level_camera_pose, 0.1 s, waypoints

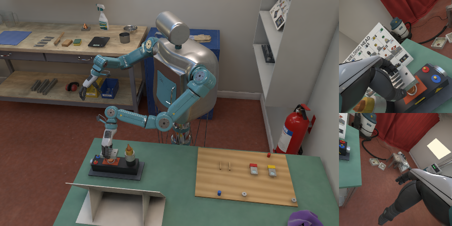R -504 1034 1439, 0 100 0, -83 0 -56, 96, tips 15 -12 123, 21 106 124, 4 106 125. L -344 1130 1042, 0 100 0, 13 0 99, 48, tips 15 -15 124, 24 -78 125, 6 -78 125. Base. Camera 1283, -1 64 77, 100 1 0
R374759610500600500417500444096t500500500i500500500m500500500 L414783511500600500513500599048t500500500i500500500m500500500 B500500500

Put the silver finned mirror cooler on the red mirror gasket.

R374758610 L414784512500600500513500599035t502477495i499513498m500512497
